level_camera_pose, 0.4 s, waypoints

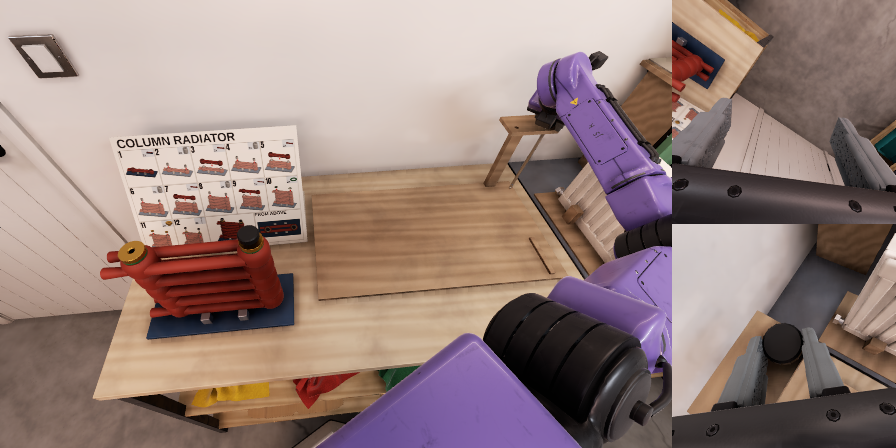R 513 431 655, 49 72 50, 72 0 -70, 35. L -540 235 74, 0 100 0, -84 0 -54, 94. Base. Head -33 52. Camera 695, 0 78 62, 100 0 0
R628608414549572550572500430035 L365559268500600500416500446094 B500500500 E500500

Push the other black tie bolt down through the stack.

R628595413549572550572500430024 E501500
